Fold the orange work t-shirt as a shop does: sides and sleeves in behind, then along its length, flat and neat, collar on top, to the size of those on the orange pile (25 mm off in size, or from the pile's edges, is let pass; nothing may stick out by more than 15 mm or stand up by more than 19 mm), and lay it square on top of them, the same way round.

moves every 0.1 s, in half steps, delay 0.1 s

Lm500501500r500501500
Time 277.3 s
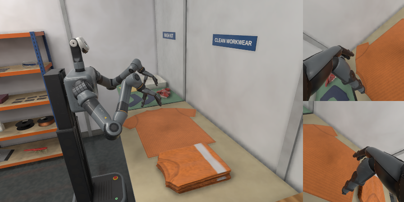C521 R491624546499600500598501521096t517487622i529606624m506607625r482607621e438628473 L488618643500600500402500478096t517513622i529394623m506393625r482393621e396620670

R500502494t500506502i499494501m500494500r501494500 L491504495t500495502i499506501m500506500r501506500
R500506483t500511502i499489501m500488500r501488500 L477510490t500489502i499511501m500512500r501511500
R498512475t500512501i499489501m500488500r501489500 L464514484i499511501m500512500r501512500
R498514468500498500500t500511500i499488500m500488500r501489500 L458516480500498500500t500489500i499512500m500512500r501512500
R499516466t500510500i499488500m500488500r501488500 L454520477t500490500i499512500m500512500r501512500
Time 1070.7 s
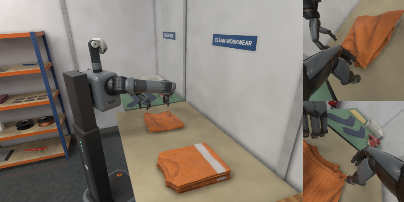C521 R525671651502600495473506596046t517515623i526578624m506578624r485578621e517594548 L471673647490599501401490513045t517484623i526422624m506422624r485422621e367616677

R500496489496498500500 L502488499500466500500e500514494
R499498492497498499500 L501488497500466500500e501514493
R499498496 L503490497502466499500e505518491
L503490497502466499500
L503490497500466500500
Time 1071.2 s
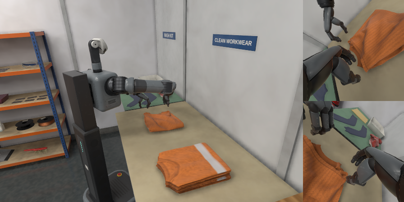C521 R525670649503600493472508596046t517515623i526578624m506578624r485578621e517593547 L472671647491600499402491483045t517484623i526422624m506422624r485422621e367619676

L503488497500466500500
L502490495500466500500
L504490494500466500500
L504490494503466501500
L504492494503468501500
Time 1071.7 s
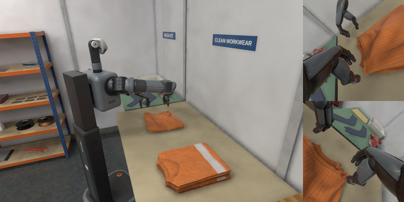C521 R525670649503600493472508596046t517515623i526578624m506578624r485578621e517593547 L473668645492600495413491452045t517484623i526422624m506422624r485422621e371625672

L503496497500482500500
L500498500500494500500
hold
hold
R500504500497500499500t500498500i500502500m500502500r500502500 L500502496498492501500t500502500i500498500m500498500r500498500
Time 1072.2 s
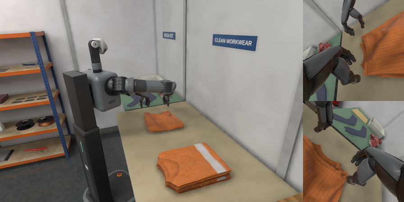C521 R525670649503600493472508596046t517515623i526578624m506578624r485578621e517594547 L473667645493600495419491442045t517484623i526422624m506422624r485422621e374628670

R500508500497502499500 L503506492499482503500
R502510499497502499500m500502500 L505508491499476503500m500498500
R501510497497502499500 L506508493499476503500
R499512498496502500500 L504512494499476503500e523510487
R499514498496502500500 L504514494497474503500
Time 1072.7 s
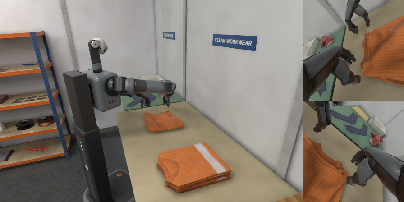C521 R525673648503599490473511596050t517514623i527580624m506580624r484580621e517594548 L474669643492599491433488427049t517486623i527421624m506420625r484420621e379632666

R500514500497504499500 L504514494496474501500
R500514500497504499500 L505516496498474501500
R500514500496502500500 L503518497499474503500
R502516499496502500500 L503520497497474503500
R502516499496504500500 L501520497496474501500
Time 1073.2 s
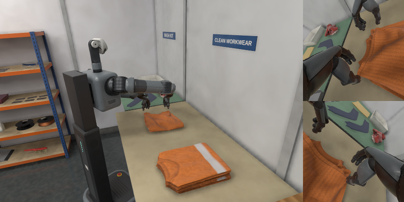C521 R525677648503599486476514596050t517514623i527580624m506580624r484580621e516595550 L475673641492599487451485414049t517486623i527421624m506420625r484420621e383635662

R500516500495504498500 L502518499498474501500
R498516501 L502518499498474501500
R500516500497502499500 L501520497496474501500
R502516499496504500500 L499520498496474501500e511510485
R500514500496504500500 L500518500498474501500
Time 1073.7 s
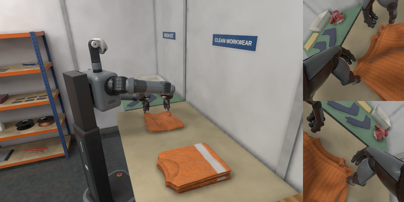C521 R526682648504598482479519596050t517514623i527580624m506580624r484580621e515598553 L475679641495598482477481405049t517486623i527421624m506420625r484420621e387640656

R499514503497502499500 L500516500498474501500
R500514500497502497500 L500516500498474501500
R500512500497502497500 L500514500498474501500
R500510500497502499500 L500514500497476499500
R500510500498502501500 L500512500497478499500
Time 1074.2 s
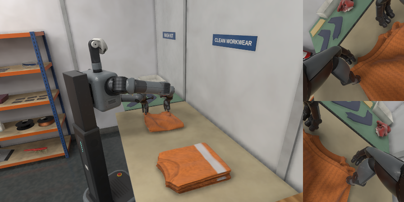C521 R526685648505598479481522596050t517514623i527580624m506580624r484580621e514599555 L476683641499598479499479402049t517486623i527421624m506420625r484420621e389643651

R500508500498502501500 L498508501498478501500
L498504501498486501500
L500502500
hold
hold
R500504500 L500504500
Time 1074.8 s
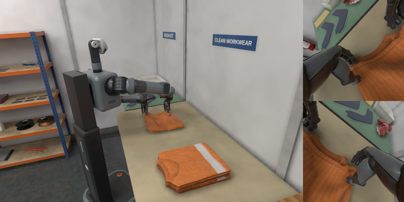C521 R526686648504597478482523596050t517514623i527580624m506580624r484580621e513600556 L476685641502597478511478403049t517486623i527421624m506420625r484420621e390645648

R500506500 L500506500
R498508501 L499508498
R500508500 L499508498
R500508500 L500508500
R500506500 L500506500
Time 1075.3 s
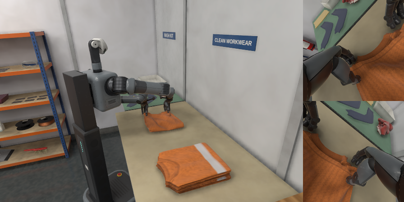C521 R526688648504597478482523596050t517514623i527580624m506580624r484580621e513601556 L476687641502597478511478403049t517486623i527421624m506420625r484420621e390645647

L500504500
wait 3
R500500500
hold
L500502500t501501501
hold
hold
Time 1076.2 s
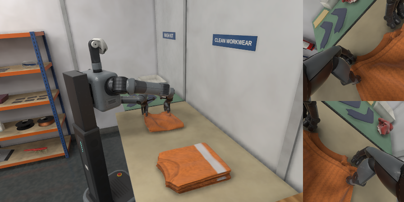C521 R526689648504597478482523596050t517514623i527580624m506580624r484580621e513601556 L476688641502597478511478403050t517487624i527421624m506420625r484420621e390645647

L499502498
hold
L500504500
hold
Lt499500499
L500500500
Lt499499499
Li500499501
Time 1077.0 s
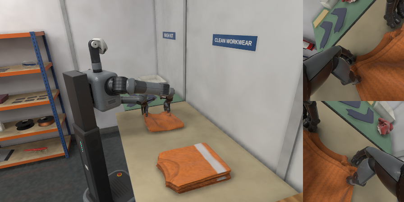C521 R526689648504597478482523596050t517514623i527580624m506580624r484580621e513601556 L476688641502597478511478403050t517487623i527421624m506420625r484420621e389645647

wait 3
Lt500500501i500498500
R500502500 L498502501
hold
R500502500
R500502500
Lt501499500
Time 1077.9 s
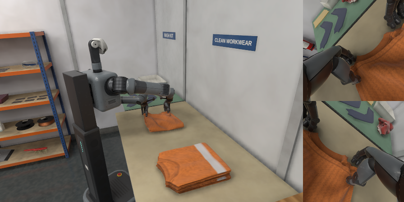C521 R526689648504597478482523596050t517514623i527580624m506580624r484580621e512601556 L476688641502597478511478403050t516487624i527421625m506420625r484420621e389645647

R500502500
R500504500
hold
R500500500i500501501 L500500500t500500499i500498499
hold
hold
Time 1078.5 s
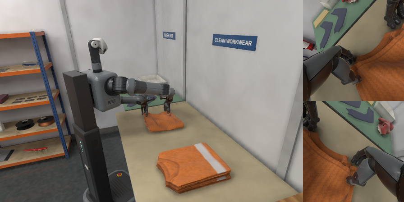C521 R526689648504597478482522596050t517514623i526579625m506580624r484580621e512601556 L475688641502597478511478403050t517486624i527419624m506420625r484420621e389645647

Li500501500
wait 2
Ri500502500 Lt499499500
L500500500502500499500
L500500500504500499500
L500502500504500500500t500500501
Ri500502500 L500502500504500500500
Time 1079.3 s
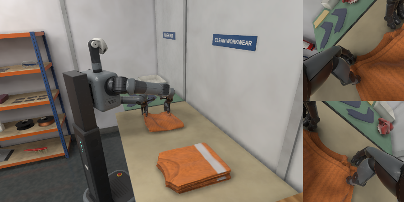C521 R526689648504597478482522596050t517514623i526579625m506580624r484580621e512601556 L476688641503598479511479403050t516486623i527420624m506420625r484420621e389645647

L499502498504500500500
Ri500503500 L499502498504500500500
L502502499504500500500
L500502500504500500500
L500502500504500500500
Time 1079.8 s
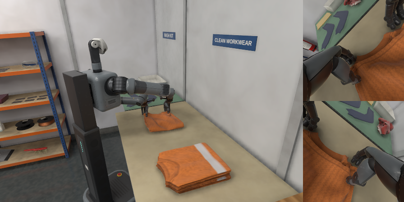C521 R526689648504597478482522596050t517514623i527580625m506580624r484580621e512601556 L476688641502599483511483402050t517486624i527420624m506420625r484420621e390645647

L500502500505500502500
R500500500 L500500500500500500500
hold
L498500501500500500500
Ri500501500 Lt500500499
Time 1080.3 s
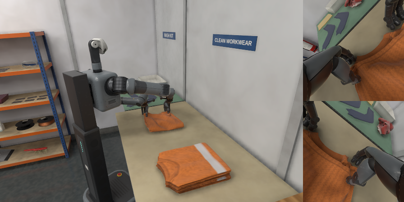C521 R526689648504597478482522596050t517514623i527581625m506580624r484580621e512601556 L476688641502599485511484402050t517487624i527420624m506420625r484420621e390645647

hold
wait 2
Lt501499500
L500502500503500501500
R500502500502500499500i500500499
R500502500504500500500i500499500 L500500500
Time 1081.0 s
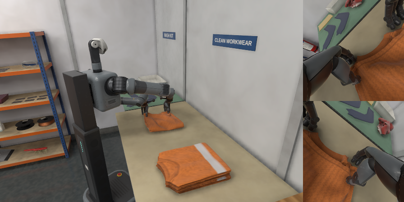C521 R526689648504597478482522596051t517513623i527581625m506580624r484580621e512601556 L475689641502599486511486402050t517487623i527420624m506420625r484420621e390645647

R501502497504500500500 Lt500499501
R499500498504500500500
R500502500504500500500
R500502500504500500500
R502502499504500500500
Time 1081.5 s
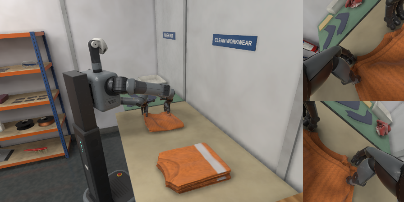C521 R526690648504598482482518597050t517513623i527580625m506580624r484580621e513602554 L475688641502599486511486402050t517487624i527420624m506420625r484420621e391645647

R501502497505500502500
hold
R500502500504500500500
R500502500504500500500 Lt499499499
R499502498504500500500
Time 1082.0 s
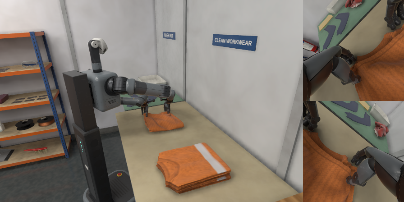C521 R526690648503599487482513597050t517513623i527580625m506580624r484580621e514603552 L475688641502599486511486402050t517486624i527420624m506420625r484420621e391645647

R499502498504500500500
R500502500505500502500
R500502500505500502500
hold
R501502497504500500500
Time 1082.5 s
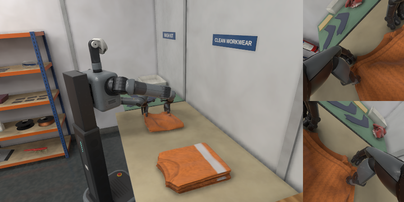C521 R526690648502600491482509598050t517513623i527580625m506580624r484580621e514604550 L476688641502599486511486402050t516486623i527420624m506420625r484420621e391645647

hold
R500502500503500501500 Lt500500501
Lt501500501
hold
R500500500
R500500500497500499500 L500500500
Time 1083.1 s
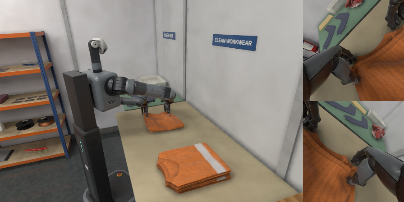C521 R526690648501600493482507598050t517513623i527580625m506580624r484580621e514604549 L475688641502599486511486402050t517487624i527420624m506420625r484420621e391645647

hold
R500502500500500500500t501500501
hold
R500500500 Lt500499499
Rt500501500
hold
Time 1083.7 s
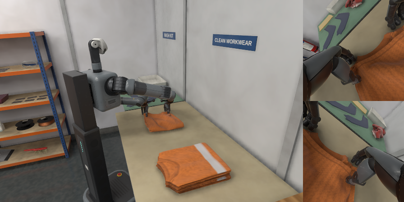C521 R526690648502600492482508598050t517514624i527580625m506580624r484580621e514604549 L475688641502599486511486402050t517486623i527420624m506420625r484420621e391645647

hold
hold
R500502500 L500502500
hold
Rt500500499 Lt499500500
R500504500
Lt500500501
R500502500 L500502500
hold
Lt500499500
hold
hold
Rt500500501i500501500
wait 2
Rt500502500i500499500m500499500r500498500 Lt500498500i500501501m500502500r500501500
R501502497497500499500t500505500i500495500m500495500r500495500 L500502500497500499500t500495500i500505501m500505500r500505500
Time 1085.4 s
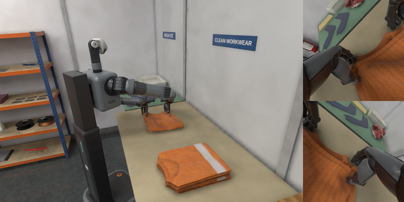C521 R526690648502600492482508598050t517513624i527580625m506580624r484580621e514604549 L475689641502599486511486402050t517486624i527420624m506420625r484420621e391645647

R500502496 L501502497494500500500
R500504496497500499500t500505500i500495500m500495500r500495500 L500502496494500500500t500495500i499506500m500505500r500505500
R502504495t500505500i500495500m500495500r500495500 L500500496496500500500t500496500i499506500m500505500r500504500
R501502493496500501500i500495500m500495500r500495500 L500500496496500500500t500495500i499506500m500505500r500504500
R501502493496500500500t500505500i500495500m500495500r500495500 L502502495496500500500t500495500i499507500m500505500r500504500
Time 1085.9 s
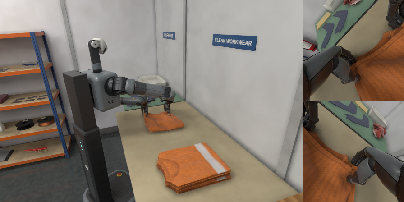C521 R526690646502599490482510598038t517518624i526573625m506572624r485572621e514603549 L475689640502598481511481402037t517481624i526428625m506428624r485427621e390646646

R502502495496500500500t500505500i500495500m500495500r500495500 L502502495496500500500t500495500i499507500m500505500r500504500
R501502493t500505500i500495500m500495500r500495500 L500500496496500500500t500494499i499507499m500505500r500504500
R501502493497500499500t500506500i500495500m500495500r500495500 L501500493496500500500t500494499i499507499m500505500r500504500
R502502495495500498500t500506500i500495500m500495500r500495500 L501500493496500500500t500495500i499506500m500505500r500504500
R502502495493500499500t500506500i500495500m500495500r500495500 L502498495t500496500i500505500m500505500r500504500
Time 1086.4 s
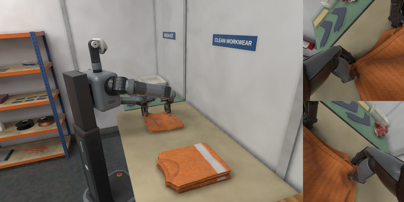C521 R526690645503599487482513597025t516525624i525567625m506566624r486565621e514603549 L476689638502597478511477403023t517475623i525437625m506434625r486433621e390646645

R500502496494500500500t500506500i499494500m500495500r500495500 L502498495t500495500i499506500m500505500r500504500
R500502496496500500500t500507499i499494500m500495500r500495500 L501500493t500494500i499507500m500506500r500504500
R502500495495500498500t500507499i499494500m500495500r500495500 L501500493t500494500i499507500m500506500r500504500
R501500493t501507500i499493500m500495500r500495500 L500500494t500493500i499509499m500506500r500504500
R501500493t501506500i499493500m500494500r500495500 L500500496t500492499i499509498m500507499r500504500
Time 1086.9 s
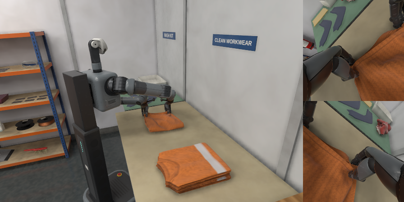C521 R526690643504598481482519597011t516532624i525559625m506559625r487557621e514602550 L476688636503597476511476403011t517471624i524444626m506442625r486439621e390646645

Ri499492499m500494499r500495500 L500500496t500491499m500507499r500504500
Rt501503499i499491498m500493499r500495500 Lt501496499i500504499m500507499r500504500
R501504497m500492499r500495500 Lt501494499m500505499r500505500
Lt501489497i499506498m500503498r501509500
R501502497t501512497m500497497 Lt501484496i499508497m500504497
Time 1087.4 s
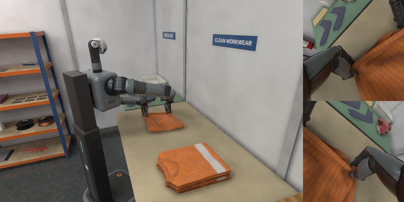C521 R526690643504598481482519596006t516530625i524552625m506553626r487549621e515602549 L476688636503597476511476403005t516470625i524449625m506448626r487445621e390646644

Rt501518496i499493498m500497497 Lt502481494i499510496m500505497
R502502499t502521495i499491497m500496497 Lr500501500
Lt502482495
Rt502519494
Rt502520494m500493497
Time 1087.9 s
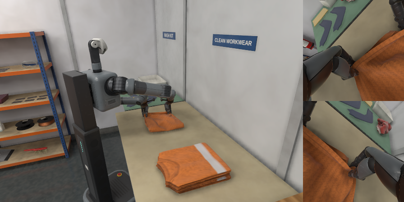C521 R527690642504598481482519596004t516532625i524551625m506554626r487548621e515602549 L476688635503597476511476403003t516468625i524449625m506448625r487452621e390646644

Ri499491497
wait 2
R502496499e500494500 L501496502e500492500
R502480499e500478500 L501480502e500478500
R503464501e500464500 L501464502e500464500
R501452502e500456500 L500452500e500458500
R498450501e502454499 L500450500e500456500
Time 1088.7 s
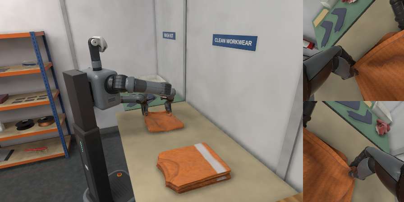C521 R527684642504598481482519596003t516533625i524551625m506553626r487548621e515595549 L476682636502597476511476403002t516467624i524450625m506448625r487452621e391640644

R497458499e500458500 L500458500e500458500
R500472500e497468503 L500474500e498464501
L500490500
hold
hold
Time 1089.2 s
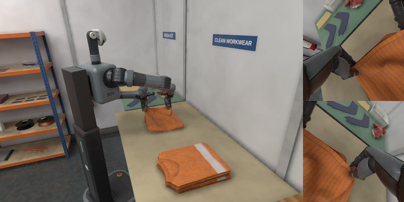C521 R527677642504598481482519596003t516533625i524551625m506553626r487548621e515588549 L476675636502597477511476403002t516467624i524450625m506448625r487452621e390633644

hold
hold
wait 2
R500498500 L500498500
R500488500e500488500 L500488500e498488501
R500470500e500470500 L500470500e498470501
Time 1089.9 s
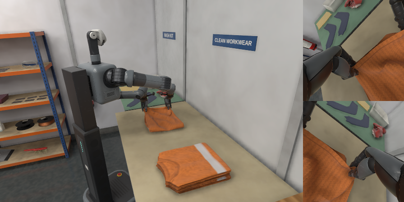C521 R527676642504598481482519596003t516533625i524551625m506553626r487548621e515588549 L476674636502597476511476403002t516467624i524450625m506448625r487452621e390633644

R500454500e500458500 L500456500e500460500
R497448499e501454497 L497448499e500458500
R499452498e502456499 L499452498e500458500
R500458500e500458500 L500458500e500458500
R500460500e499460503 L500460500e500460500
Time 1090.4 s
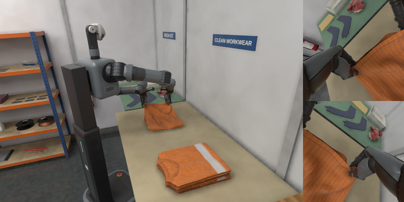C521 R527665642504598481482519597003t516533625i524551625m506553626r487548621e515577549 L476663635503597477511476403002t516467624i524450625m506448625r487452621e391623644

R498466501e499462503 L500464500e497460499
R498478501e498470505 L500478500e497466499
R499492498e498488501 L500492500
hold
hold
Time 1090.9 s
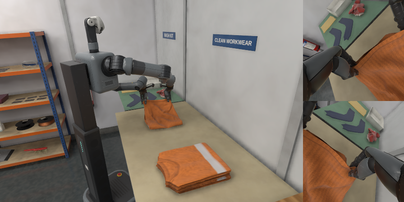C521 R527658642504598481482519596003t516533625i524551625m506553626r487548621e515569549 L476656635503597477511476403002t516467624i524450625m506448625r487452621e391614644

hold
hold
R498498501
hold
R500498500
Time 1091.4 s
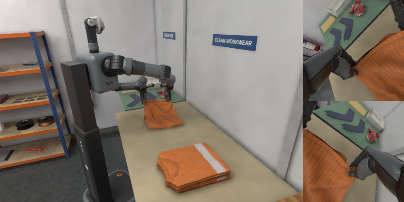C521 R527658642504598481482519596003t516533625i524551625m506553626r487548621e515569549 L476656636502597476511476403002t516467624i524450625m506448625r487452621e391614644

R500492500e501492502 L500492500e498492501
R500478500e499478503 L500478500e498480501
R500464500e501466502 L498464501e498466501
R499452498e502458499 L497452499e500460500
R497446499e501454497 L497448499e500458500
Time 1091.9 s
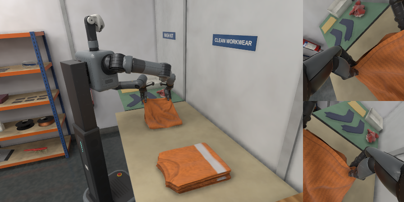C521 R527653642504598481482519596003t516533625i524551625m506553626r487548621e515565549 L476651636502597476511476403002t516467624i524450625m506448625r487452621e391610644

R500452500e500456500 L500454500e500458500
R500458500e501458502 L500456500e500458500
R498460501e499460503 L500460500e500458500
R498460501e499458503 L500460500e500458500
R499458498e500458500 L500458500e500458500
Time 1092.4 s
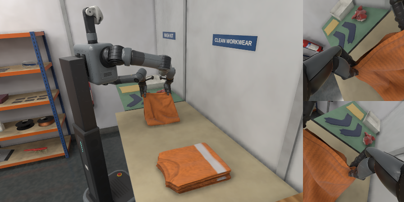C521 R527640642504598481482519596003t516533625i524551625m506553626r487548621e515553549 L476638636502597476511476403002t516467624i524449625m506448625r487452621e391598644

R499456498e500458500 L500456500e500458500
R500460500e499460503 L500460500e498458501
R498472501e496466506 L499470498e497460499
R500486500e497480503 Le497476499
hold
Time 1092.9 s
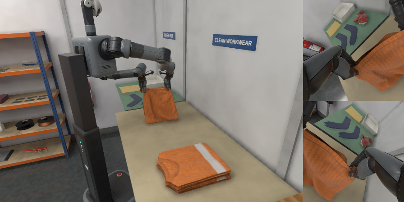C521 R527630642504598481482519596003t516533625i524551625m506553626r487548621e514541549 L476628635503597477511476403002t516467624i524449625m506448625r487452621e390586644

hold
hold
hold
hold
hold
hold
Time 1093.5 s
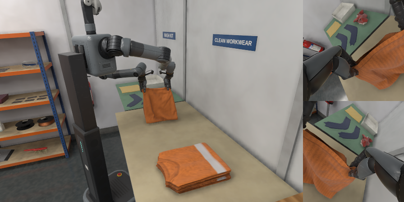C521 R527630642504598481482519596003t516533625i524551625m506553626r487548621e515541549 L476628635502597477511476403002t516467624i524449625m506448625r487452621e390586644

hold
L500498500
hold
R497494499500502500500 L499492503
R495486498 L498486505500502500500
R495482498503504501500 L495482509502506499500
R492480497504508500500 L491480510504508499500
R491478495504512500500 L488478513506510500500
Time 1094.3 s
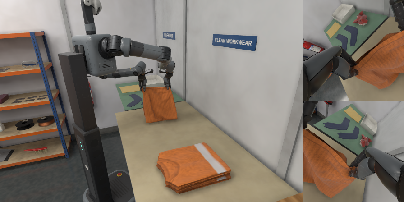C521 R526627642503598482485518597003t516533625i524551625m506553626r487548621e516539546 L475625637502597477508477403002t516467624i524449625m506448625r487452621e389585646

R490476496505514502500 L487476516507510501500
R487474494507514501500 L486474519507512501500
R485474495509516501500 L483474522509514501500
R484472493509518501500 L483472522510516498500
R482470492509518501500 L482470525510518498500
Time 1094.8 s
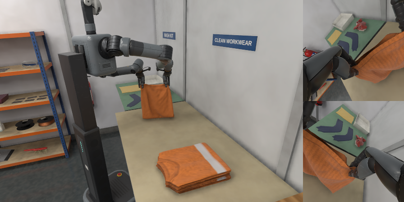C521 R523621641500599488497512599003t515533625i524551625m506554626r487548621e517538540 L472619642500599484498484401001t516467624i524449625m506448625r487452621e386583650

R480470493508520499500 L481470527511518500500
R478470494508520499500 L483472526511518500500e477478535
R478470494510520498500 L483472526510518498500
R478470494510522498500 L483470528510520498500
R477470492510522498500 L483470528512520497500
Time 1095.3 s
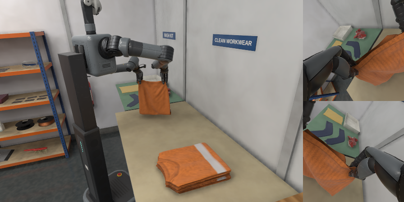C521 R518613640500600496515504599003t515533625i524551625m506554626r487548621e518538531 L467611649499600494481494402001t516467624i524449625m506448625r487452621e380578659

R475470493510520498500 L483470526511518496500
R476470494510520498500 L484472524509518496500
R476470494510520498500 L486472525509516496500
R478472494507518497500e498504490 L486472525509516496500
R479472496507516497500 L487474522507516497500
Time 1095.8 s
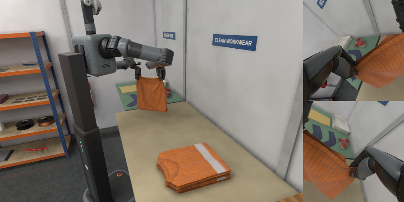C521 R511604638502600506536493593003t514533625i524551625m506554626r487548621e516542524 L463602658503600505463505407001t517467624i524449625m506448625r487452621e369571667

R479474496507516497500 L490476519507514497500
R481476497506514498500 L491476516507512497500
R486478497504510499500 L493478514506510498500e480478515
R488480496503508497500 L494480511504506499500e484480513
R490484497501506497500 L497482508503504497500
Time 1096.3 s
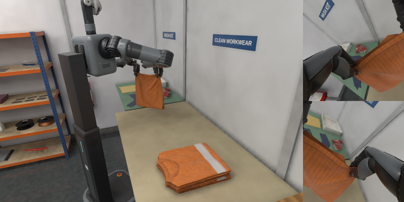C521 R506598638505599511547488588003t514533625i524551625m506554626r487548621e516543524 L461596662506599510453512413001t517467624i524449625m506448625r487452621e363566670

R496486500502504499500 L498486505502504499500
L499492503
R499498498
hold
hold
